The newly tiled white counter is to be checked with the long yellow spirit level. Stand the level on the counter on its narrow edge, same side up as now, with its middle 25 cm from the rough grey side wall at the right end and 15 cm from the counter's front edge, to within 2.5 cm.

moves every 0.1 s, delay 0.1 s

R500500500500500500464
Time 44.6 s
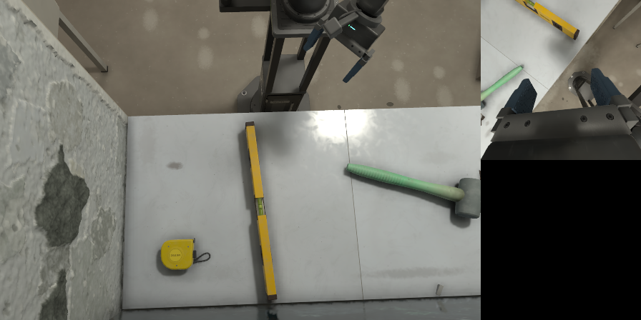C578 R548674339462583460424497565094

R497501494499499500500
R493502486499497501500
R489504476498494501500
R486506468497492502500
R484508463496490502500
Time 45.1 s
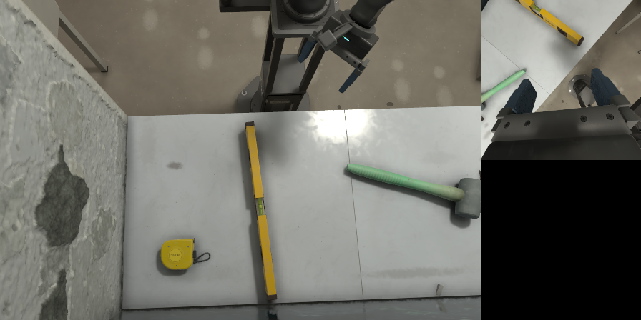C578 R545675332464582456421498561090

R482509462496489502500
R482510461496488502500
R482511460496488502500
R482513459496487502500
R482514458496487502500
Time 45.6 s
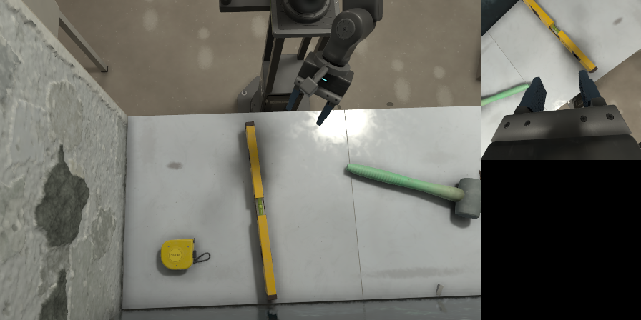C578 R536681311472578444410499543058

R482516458496487502500
R482518457496486502500
R481520457496485501500
R481522458497486501500
R482523459497486501500
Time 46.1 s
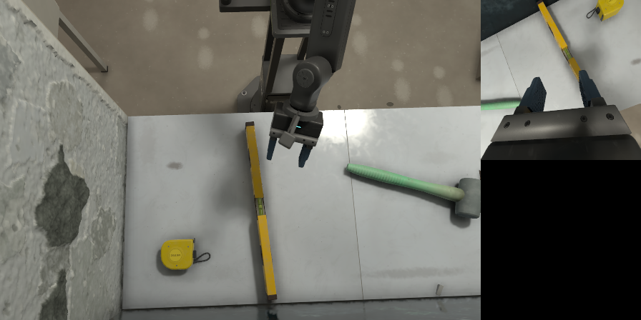C578 R526690289485574434402498520058

R484525461498485500500
R486528465499485500500
R488531471500486499500
R492529479501488499500
R496524489501491498500
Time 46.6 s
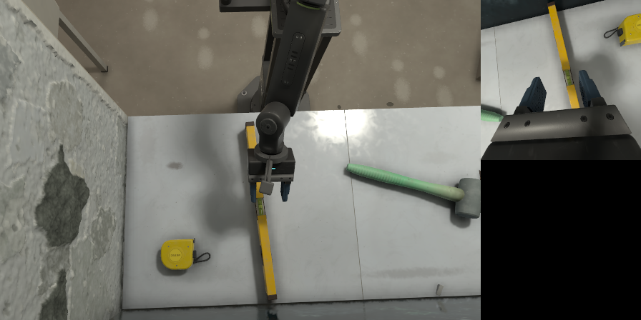C578 R519705271503572431400499494058

R498515495501495499500
hold
R500501500500499500500
hold
R500500500
